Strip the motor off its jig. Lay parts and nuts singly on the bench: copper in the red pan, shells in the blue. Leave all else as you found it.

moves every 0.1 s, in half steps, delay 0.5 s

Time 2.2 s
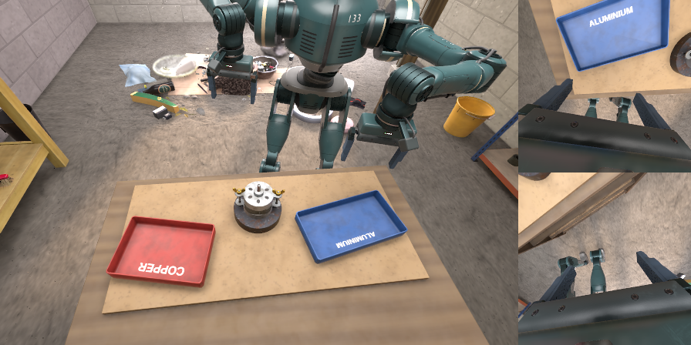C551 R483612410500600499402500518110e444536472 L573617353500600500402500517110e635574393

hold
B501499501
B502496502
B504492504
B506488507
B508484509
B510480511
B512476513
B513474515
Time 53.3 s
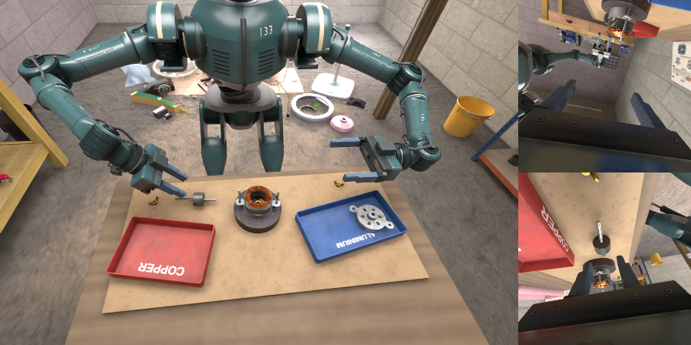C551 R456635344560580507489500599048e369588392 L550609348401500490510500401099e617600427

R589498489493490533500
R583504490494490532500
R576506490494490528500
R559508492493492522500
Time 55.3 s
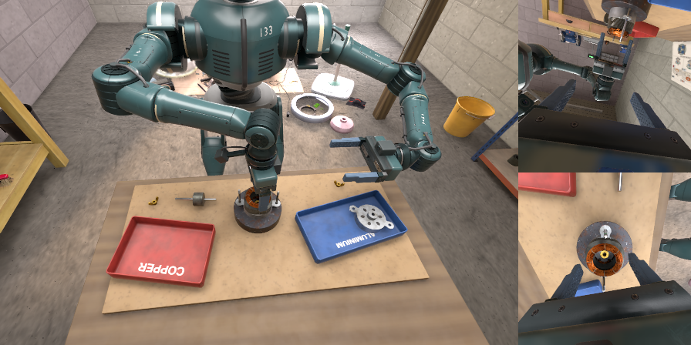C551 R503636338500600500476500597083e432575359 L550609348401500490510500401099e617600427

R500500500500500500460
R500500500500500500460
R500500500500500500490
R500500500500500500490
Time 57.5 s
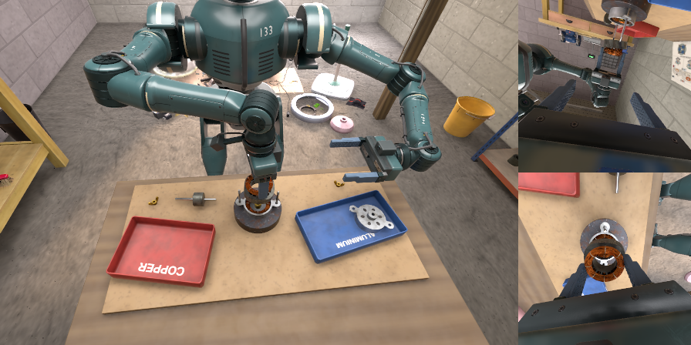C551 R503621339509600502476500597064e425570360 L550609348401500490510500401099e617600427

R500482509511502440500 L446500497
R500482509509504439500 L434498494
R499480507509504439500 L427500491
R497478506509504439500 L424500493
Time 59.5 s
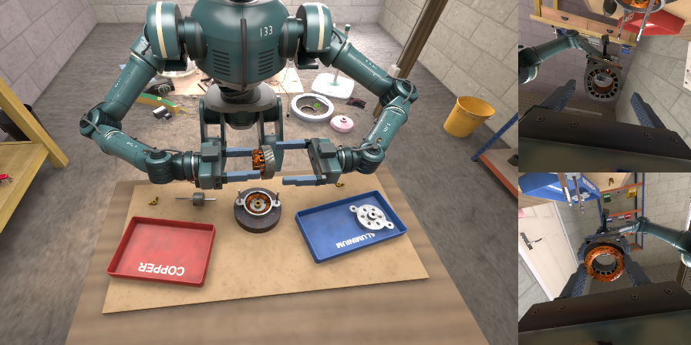C551 R502609343600500510490506599064e390621385 L514610344401498486514501401099e609608415

hold
hold
L501500502500500500460
L500500500500500500460
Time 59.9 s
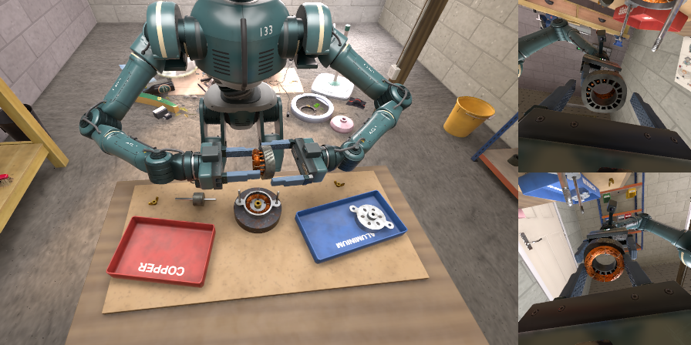C551 R502609343600500510490507599064e390621385 L507611344403492478522503402099e607612414

L500500500500500500460
L500500500500500500460
L500500500500500500460
L500500500500500500490
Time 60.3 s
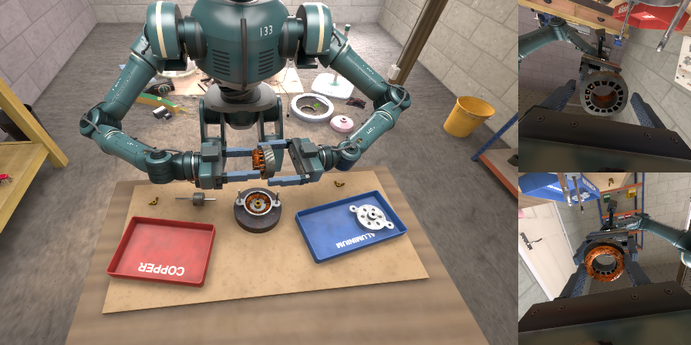C551 R502609343600500510490507599064e390621385 L505610344403492477523503403099e607612414

L500500500500500500490
L500500500500500500490
hold
hold
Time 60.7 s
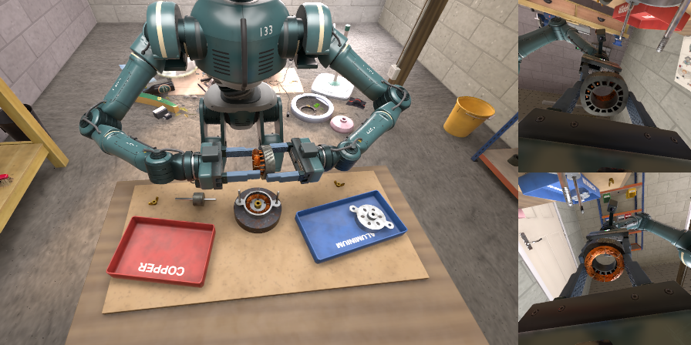C551 R502609343600500510490507599064e390621385 L505610344403492477523503403076e607612414

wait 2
R498498501499502503500 L503500501497498495500
R496496500499504507500 L504500500497496490500
R490496498 L512500501498496492500
R482498500501504502500 L519500501498496496500
R476498497502510499500 L525500500499490498500
R472498499501512497500 L530500500500486500500
R468498499500510500500 L535500502500488500500
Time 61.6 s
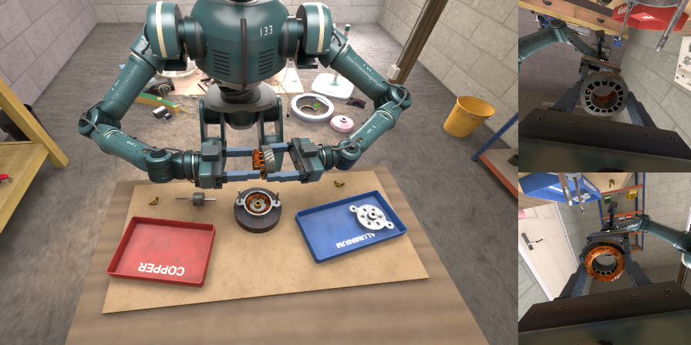C551 R502609343600502509491507599064e390620385 L506610344403494476524501403076e607611414

R468500499500506500500 L531498504498494501500
R470502498 L529496503
R471502497 L529496503
R483500498 L517498502
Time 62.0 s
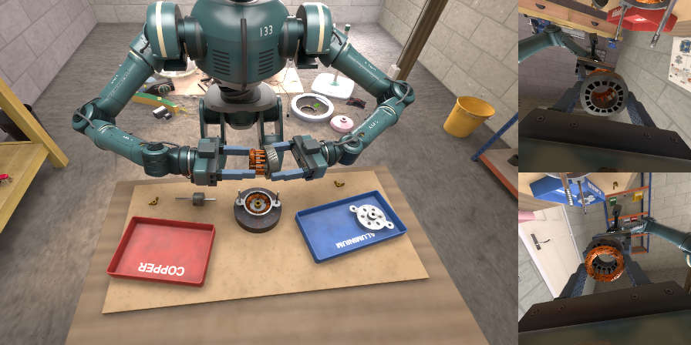C551 R498608343600504502498507600064e385618388 L509611344405497469531500405076e610609418

L505498502
hold
R500500500
L498498501
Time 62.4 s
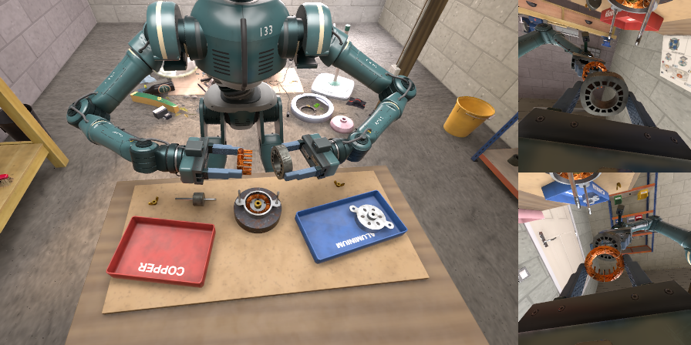C551 R491608343600504499501507600064e380617392 L516610345406496467533500406076e613608423

hold
hold
L498498501
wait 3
R490506494500502509500 L502502504502506495500
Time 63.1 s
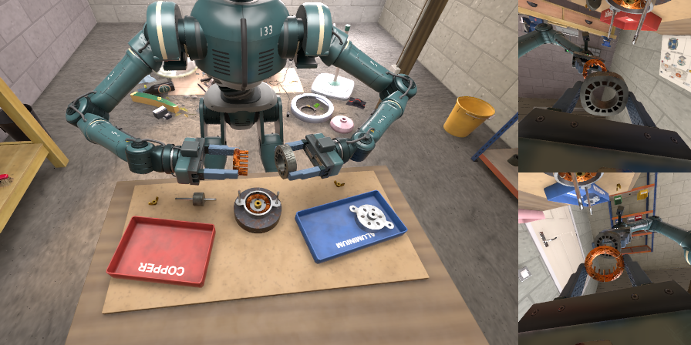C551 R491608342600504499501507600064e380617392 L517611345406496467533500406076e613608423

R477514487501502520500 L504508507503514489500
R460522476502502533500 L507516512505524479500
R442534463503502548500 L509524518507534469500
R424542454503502562500 L515530524505544461500
R410546445503504571500 L519536528502550456500e486456448
R405546444504506572500 L523538526498552454500
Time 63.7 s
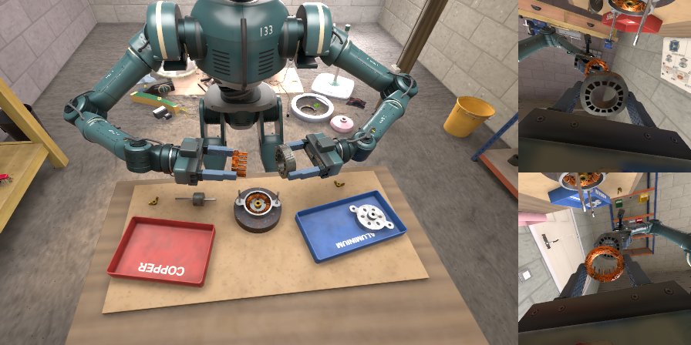C551 R489609342600508498501506600064e379616392 L517611345405500470530500405076e613607423

R403546445504508572500 L526536525493552452500
R403544445504508572500 L528536524487552455500
R401542446505506574500 L528536524482552457500
R405540448506504571500e543462457 L530534523479552459500
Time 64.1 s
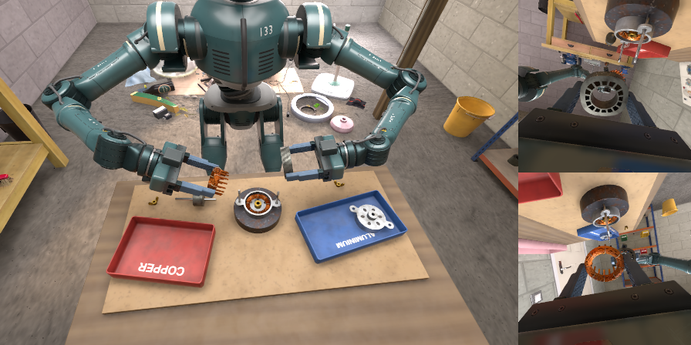C551 R472619331585553497501504600064e375599387 L521618351404529503496500400076e612597413

R410540453505504565500e543470462 L531534520475554461500
R429544463503504553500e537488472 L531532515472552463500
R448552473503502539500e533498476 L530532514469552467500
R472556485501500524500 L532530513465552471500
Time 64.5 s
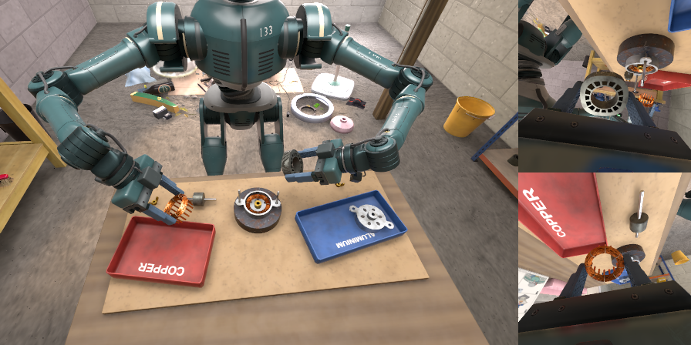C551 R450628319544590497506501600064e380590380 L527627356429562533458500409076e605590401

R490556494501500511500 L531530511461552473500
R497546499 L529528507459552478500
R500534500 L526530507459550483500
R503520501 L521532505462544488500e517494520
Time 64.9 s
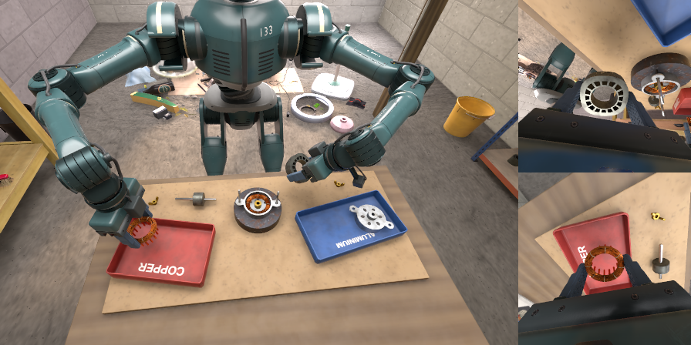C551 R433638311505600500509500600064e388586373 L534634360466586539425500434076e601585396

R503508501 L517536502469536492500
L510540502480524497500
L505544502490514498500
L503538501
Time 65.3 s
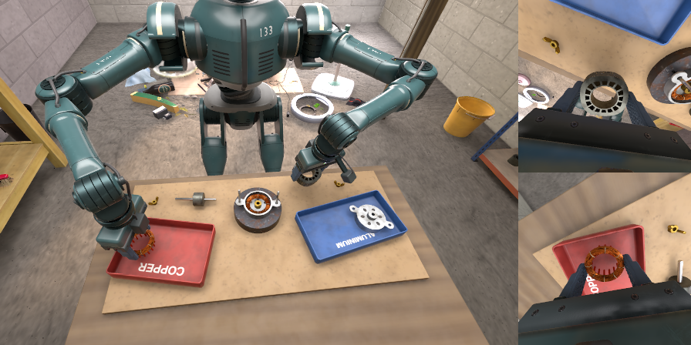C551 R431649310500600500510500600064e390589372 L541642361494598517405500468076e603583398

L500528500498500501500
L498516501
L501506502
R500500500 L500500500
